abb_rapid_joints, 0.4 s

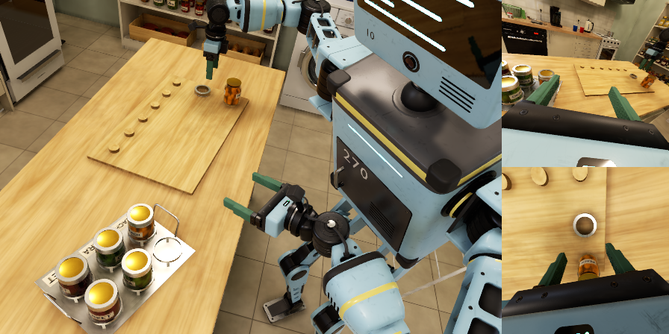R joints 104 119 -85 101 94 -87 -159, 207 -678 118, 0 1 -100, -62 -78 -1, 73. L joints 97 34 -91 132 2 -35 73, 406 -83 200, 42 -89 -17, -91 -42 0, 92. Torso joints 436. Base. Camera 724 336 786, -44 -57 -70, -87 47 16
T_ROB_R: MoveAbsJ [104.4,118.5,-84.9,100.8,94.2,-86.7,-159.2], vmax, fine, tool0;
T_ROB_R: g_MoveTo 72.8;
T_ROB_L: MoveAbsJ [96.8,33.6,-91.3,132.1,1.8,-35.3,73.4], vmax, fine, tool0;
T_ROB_L: g_MoveTo 92.1;
Set_torso [435.6];
Set_base [0.0,0.0,0.0];

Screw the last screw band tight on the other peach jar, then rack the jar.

T_ROB_R: MoveAbsJ [102.6,112.6,-92.8,93.2,93.6,-77.4,-158.6], vmax, fine, tool0;
Set_base [0.1,0.2,0.0];
